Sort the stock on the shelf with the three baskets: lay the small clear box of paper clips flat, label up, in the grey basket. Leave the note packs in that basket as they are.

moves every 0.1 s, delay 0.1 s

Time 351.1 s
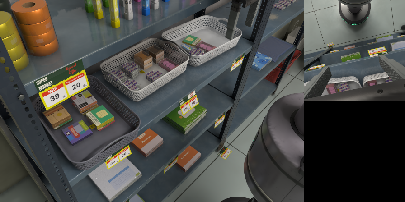C545 R573609442500600500429500430110e610514377

hold
R500501500
R500505500e500505500
R500510500e500511500
R500515500e500516500
R500519500e500519500
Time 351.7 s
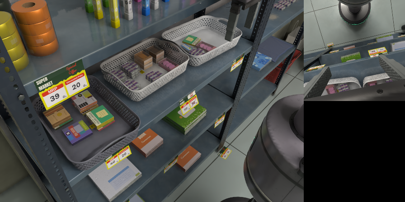C545 R573612442500600500429500430110e610516377

R500523500e500521501
R500526500e499521501
R500523500e500520501
R500520500e500520500
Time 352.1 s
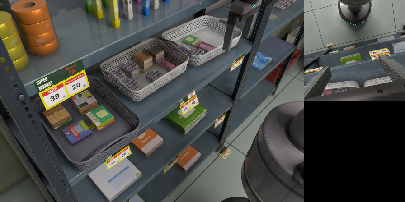C545 R573622442500600500429500430110e609525377

R500519500e500520500
R500520500e500520500
R500519500e500520500
R500520500e500520500
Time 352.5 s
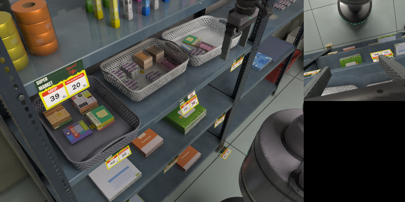C545 R573630442500600500429500430110e609534377

R500519500e500520500
R500520500e500520500
R500521500e500520500
R500520500e500520500
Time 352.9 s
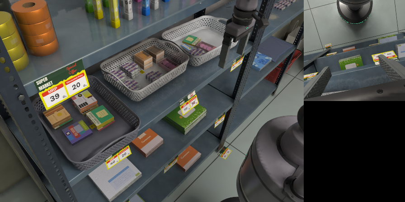C545 R573640442500600500429500430110e609543377

R500519500e500520499
R500519500e500520499
R500519500e500520500
R500520500e500520500
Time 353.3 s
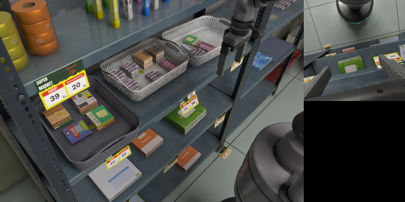C545 R573648442500600500429500430110e609552377

R500520500e500520500
R500520500e500520500
R500520500e500520500
R500519500e500520499
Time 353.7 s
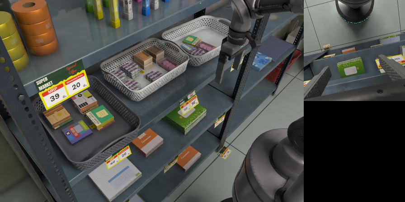C545 R573658442500600500429500430110e609561377

R500516500e501520498
R500511500e501516498
R500505500e501508499
hold
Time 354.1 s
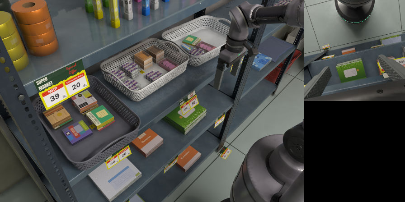C545 R573665442500600500429500430110e610569377

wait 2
R500501500
hold
R498498504501500501460
R496495512504501504460
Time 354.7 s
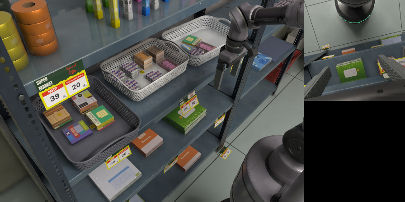C545 R573665442500600500429500430110e610570377

R492490522507501507460
R489485530509501509500
R486483536511502511460
R485482540513502512480
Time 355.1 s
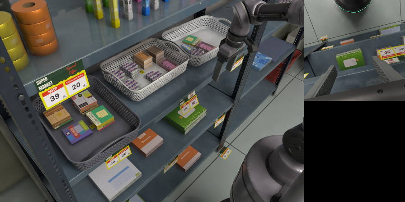C545 R569661451491599509428500431072e610570377

R485482541514502512500
R485483542514503512500
R484486543514503512500
R483491545514503512500
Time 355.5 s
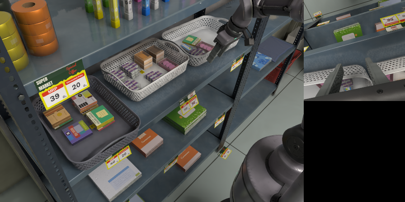C545 R563653469475593528426500433052e611570379

R481498547513503511500
R480507547512503510500
R479512546510503508500
R479512543508503506500
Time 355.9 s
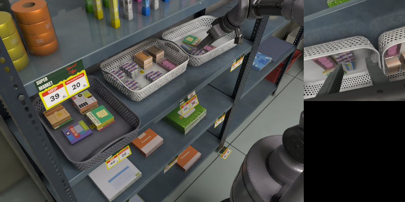C545 R554652489463581545423500436052e608573388

R480510537506503504500
R484507528504503503500
R490504517503502502500
hold
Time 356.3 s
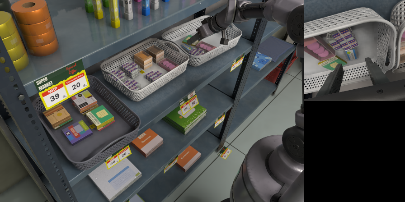C545 R546656505460575552420500440052e602579400

R499500501
hold
hold
R497507504498500498500
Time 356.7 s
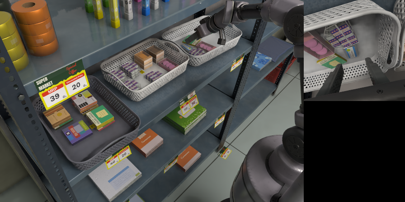C545 R545657507460574554420500440052e602579401

R495515509495500496500
R493523514493500495500
R493526515493500495500
R494523512495500496500
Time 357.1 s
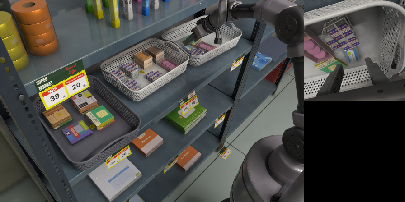C545 R543663510464580548420500440052e598584408

R496518507497500498500
R498513503499500499500
R499511502
R499506501500500500500
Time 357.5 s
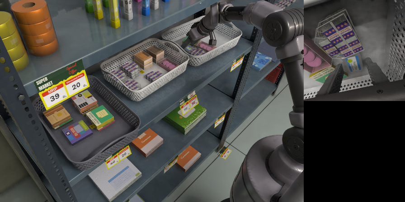C545 R542671514467584544420500440052e595590415

R500502500
hold
hold
R500500500500500500497
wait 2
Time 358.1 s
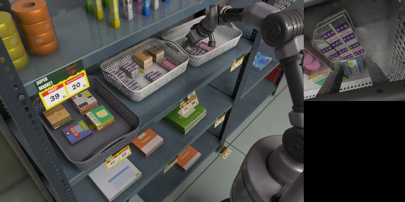C545 R541673514467584544420500440052e594591415

hold
R500500500500500500497
hold
R500500500500500500497
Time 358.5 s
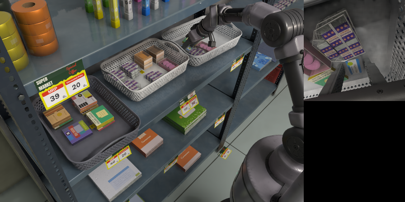C545 R541673514467584544420500440046e594591415

hold
R500500500500500500497
hold
R500500500500500500497
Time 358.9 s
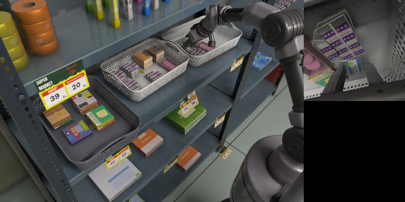C545 R541673514467584544420500440040e594591415

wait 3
R499493501
R498486502
R498481502501499501500
R497479501503498502500
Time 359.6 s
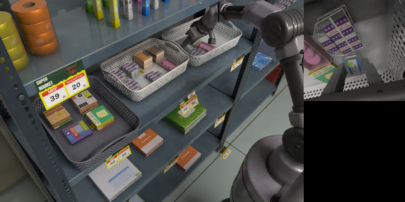C545 R541670515467584544420500440039e594591415

R496481496507495506500
R495484488510492509500
R498479480510489510500
R499473473509488509500
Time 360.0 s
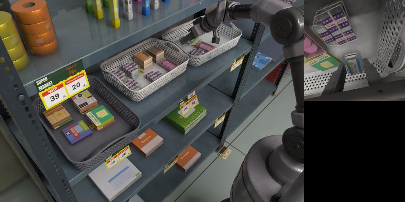C545 R539661511455575549426500433039e598585409

R497469464508487508500
R492469457506486507500
R484475453503486505500
R477483451501487503500
